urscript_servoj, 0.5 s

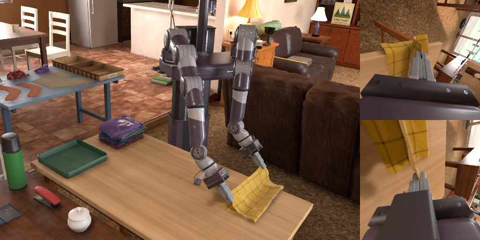R joints 7 104 13 38 -67 -30 -55, 620 -151 871, 60 39 -70, 60 37 71, 5. L joints -31 75 66 31 69 -43 -99, 449 121 873, 61 38 -70, 60 37 71, 2. Torso joints 976. Base. Camera 1591 -795 1711, -84 36 -40, 37 93 5
servoj([0.1152, 1.8088, 0.2298, 0.6594, -1.1689, -0.5228, -0.9640]) # right
rq_move(241) # right
servoj([-0.5416, 1.3086, 1.1595, 0.5484, 1.2114, -0.7462, -1.7353]) # left
rq_move(250) # left
set_torso([0.976])
set_base([0.000, 0.000, 0.0000])

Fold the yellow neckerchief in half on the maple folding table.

servoj([0.1247, 1.8827, 0.1813, 0.6301, -1.2246, -0.5028, -0.9192]) # right
rq_move(255) # right
servoj([-0.5573, 1.3749, 1.1229, 0.5262, 1.2216, -0.7202, -1.7220]) # left
rq_move(255) # left
set_base([0.000, 0.000, 0.0005])
